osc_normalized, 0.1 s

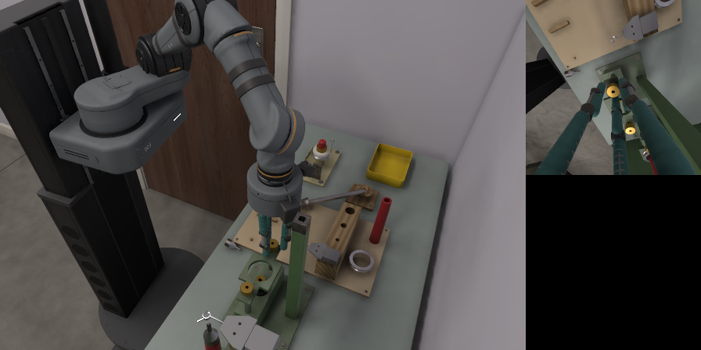R 494 -101 140, 0 -1 -100, 96 28 0, 32. Base. Camera 654 -574 805, -26 68 -68, 93 36 0

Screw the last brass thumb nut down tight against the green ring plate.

[-0.005, 0.000, 0.001, -0.005, -0.002, 0.323, 0.51, 0.000, 0.000, 0.000]
